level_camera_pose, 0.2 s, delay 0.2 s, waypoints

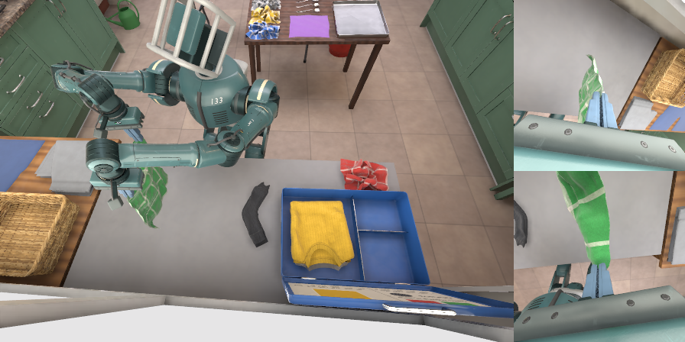R -430 618 456, 1 100 -1, -100 1 -5, 2. L -410 618 256, -26 97 -3, -96 -26 -6, 2. Base. Camera 1725, -4 89 46, 100 5 0
R392655364501600499400501495002 L397655314474597497404474494002 B500500500

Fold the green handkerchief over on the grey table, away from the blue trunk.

R392655364500600498400500495002 L397655314475597497404474494000 B510475504
